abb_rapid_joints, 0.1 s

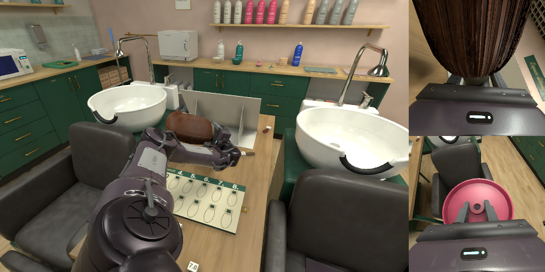R joints 112 100 -92 135 -56 7 -81, 459 -258 259, 63 43 -65, 56 -83 0, 34. L joints 57 71 -93 63 20 -75 -7, 503 776 124, 15 99 2, 39 -7 92, 60. Torso joints 668. Base. Head 62 32. Camera 97 82 600, 39 75 -53, 89 -46 0
T_ROB_R: MoveAbsJ [112.2,99.5,-91.9,135.4,-56.3,7.3,-80.9], vmax, fine, tool0;
T_ROB_R: g_MoveTo 34.1;
T_ROB_L: MoveAbsJ [57.5,71.0,-92.9,63.4,19.5,-75.2,-7.1], vmax, fine, tool0;
T_ROB_L: g_MoveTo 59.5;
Set_torso [667.6];
Set_base [0.0,0.0,0.0];
Set_head [62.3,32.1];

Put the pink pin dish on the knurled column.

T_ROB_R: MoveAbsJ [112.2,99.7,-91.9,135.4,-56.3,7.3,-81.0], vmax, fine, tool0;
T_ROB_R: g_MoveTo 25.6;
T_ROB_L: MoveAbsJ [62.5,72.9,-100.9,67.7,22.6,-77.6,-15.8], vmax, fine, tool0;
T_ROB_L: g_MoveTo 50.6;
Set_base [0.1,-0.1,0.0];
